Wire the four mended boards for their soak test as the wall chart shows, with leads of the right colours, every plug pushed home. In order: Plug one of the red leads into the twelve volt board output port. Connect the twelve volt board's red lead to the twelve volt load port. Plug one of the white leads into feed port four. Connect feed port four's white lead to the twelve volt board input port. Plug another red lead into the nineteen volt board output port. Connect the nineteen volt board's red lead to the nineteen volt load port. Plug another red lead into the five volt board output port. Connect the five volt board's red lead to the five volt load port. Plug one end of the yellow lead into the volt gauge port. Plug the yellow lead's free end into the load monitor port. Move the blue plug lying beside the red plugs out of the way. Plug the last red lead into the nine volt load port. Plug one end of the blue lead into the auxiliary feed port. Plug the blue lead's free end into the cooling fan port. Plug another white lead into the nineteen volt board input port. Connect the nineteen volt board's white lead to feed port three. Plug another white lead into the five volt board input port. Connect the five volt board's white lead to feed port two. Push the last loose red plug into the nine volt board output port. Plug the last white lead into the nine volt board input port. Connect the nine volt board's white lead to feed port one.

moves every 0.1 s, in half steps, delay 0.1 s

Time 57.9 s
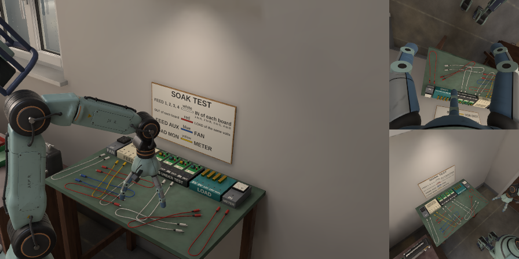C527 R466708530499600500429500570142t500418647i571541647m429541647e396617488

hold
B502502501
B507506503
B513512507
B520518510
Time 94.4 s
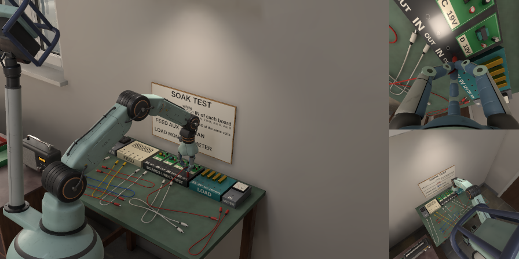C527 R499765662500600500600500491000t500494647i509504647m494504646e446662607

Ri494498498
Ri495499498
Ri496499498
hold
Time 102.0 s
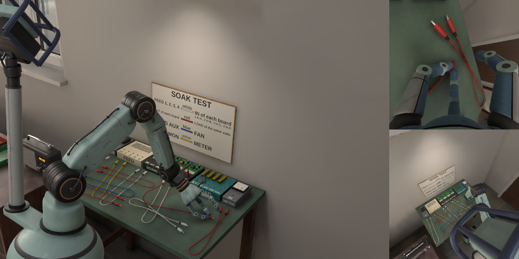C527 R521781598568567471498463407037t500488646i547527647m489506647e452659598

Rt500500501m499498499
Rt500501502m500498499
Rm501499499
Rt500492501m494502499
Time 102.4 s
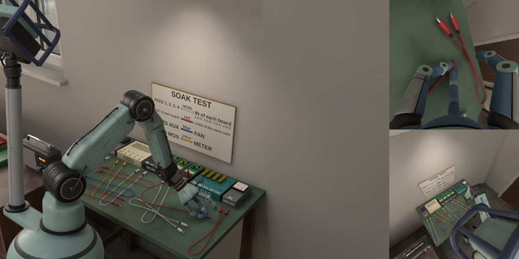C527 R519781599568567471498463407036t500488647i547527647m489505647e451658600

Rt500493498m493503499
Rt500493497m493503499
Rt500495498m496503501
Rt500497500m499502501
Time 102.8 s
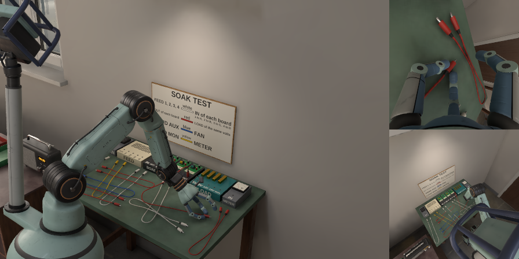C527 R519782599568567471498462407046t500481645i547527647m483508645e451659600

Rt500499501m501501501
hold
Rt500501501
hold
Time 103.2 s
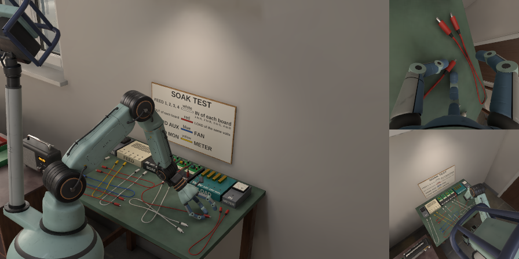C527 R520782599568567471498462407047t500479646i547527647m483509646e451659600

hold
hold
hold
R501496497513498505500
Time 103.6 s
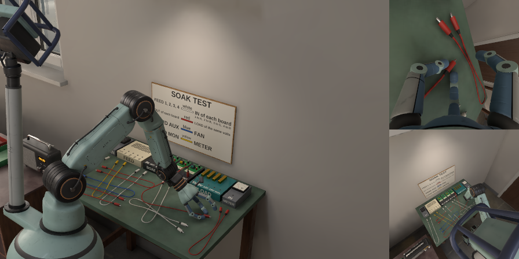C527 R519782599568567471498462407047t500479647i547527647m483509646e451659600

R503490497526494510500
R502488495530494515500
R502490495529496518500
R503490497528496520500
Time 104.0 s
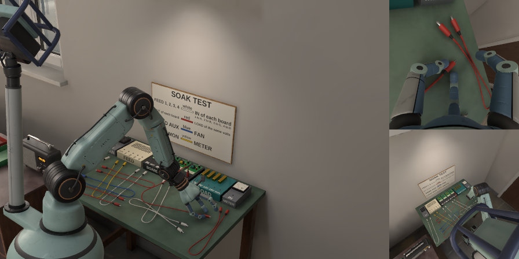C527 R520780599563577486503480402047t500480647i547527647m483509646e451653593

R503488497527496521500
R503488497525496524500
R503490497522496525500
R503488497519496529500
